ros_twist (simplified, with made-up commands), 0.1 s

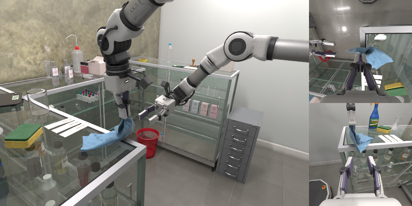R 689 -54 1028, 8 97 -24, 100 -7 6, 40. L 668 84 1100, 1 -17 -98, -2 98 -17, 2. Camera 275 469 1346, 55 -75 -36, -79 -61 5

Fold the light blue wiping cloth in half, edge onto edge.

right_twist: {linear: {x: 0.010, y: 0.027, z: -0.008}, angular: {x: 0.06, y: -0.56, z: 0.22}}
right_gripper: {position: 0.040}
left_twist: {linear: {x: 0.000, y: 0.000, z: 0.000}, angular: {x: 0.00, y: 0.00, z: 0.00}}
left_gripper: {position: 0.000}
